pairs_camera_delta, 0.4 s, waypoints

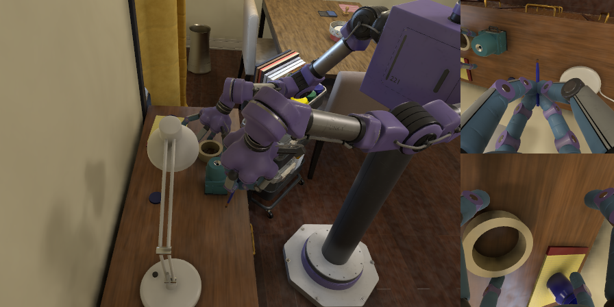R -121 -31 1301, -51 71 48, -78 -62 10, 175, tips 0 -97 179, 97 0 179, 0 97 179, -97 0 179. L 19 69 825, -20 53 83, 77 61 -20, 1, tips 0 11 179, 10 0 178, 0 -10 178, -11 0 179. Camera 926, 8 -73 -68

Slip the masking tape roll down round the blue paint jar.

R: position x=-1 y=+2 z=+2 rotation rx=+0.0 ry=+0.0 rz=+0.1 grip=-1 thumb thumb_x=+0 thumb_y=+1 thumb_z=+0 index index_x=+0 index_y=+0 index_z=-1 middle middle_x=+0 middle_y=-1 middle_z=+0 ring ring_x=+0 ring_y=+0 ring_z=+0 | L: position x=+0 y=+0 z=+0 grip=-1 thumb thumb_x=-2 thumb_y=-17 thumb_z=-11 index index_x=-18 index_y=+5 index_z=-12 middle middle_x=-4 middle_y=+15 middle_z=-9 ring ring_x=+25 ring_y=+2 ring_z=-16
